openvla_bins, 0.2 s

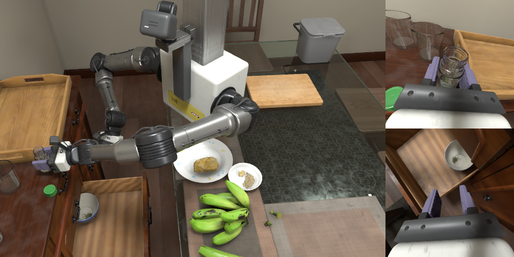R -390 125 1477, -25 96 12, -94 -27 21, 42. L -520 105 1106, -99 12 3, -6 -71 71, 42. Base. Camera 1391, 1 -71 -71

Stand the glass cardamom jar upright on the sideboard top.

128 128 128 128 128 128 114 126 131 131 128 128 128 89 128 128 128
